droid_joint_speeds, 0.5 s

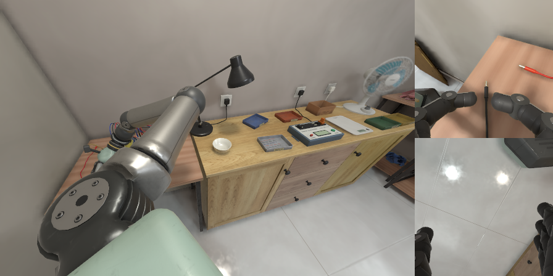R joints -9 107 -8 135 -66 0 45, 323 -411 -5, 0 0 -100, 0 100 0, 126, tips 0 -75 145, 23 74 147, 0 74 147, -23 74 147. L joints 99 24 107 107 31 43 28, 22 643 61, -80 -9 -60, 3 98 -18, 15, tips 0 18 129, 23 -101 131, 0 -16 130, -23 -103 129. Torso joints 603. Base. Head 45 38. Camera 114 62 553, 55 56 -62, 71 -71 0

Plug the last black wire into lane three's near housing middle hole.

[0.00, 0.00, 0.00, 0.00, 0.00, 0.00, 0.00, 0.00, 0.000, 0.000, 0.000, 0.000, 0.000, 0.000, 0.000, 0.000, 0.000, 0.000, 0.000, 0.000, -0.06, 0.06, 0.11, -0.05, -0.04, -0.03, 0.12, 0.88, 0.000, 0.000, 0.000, 0.000, -0.005, -0.002, 0.000, 0.000, 0.000, 0.000, 0.000, 0.000, 0.000, 0.000, 0.000, 0.000, 0.00, 0.00]
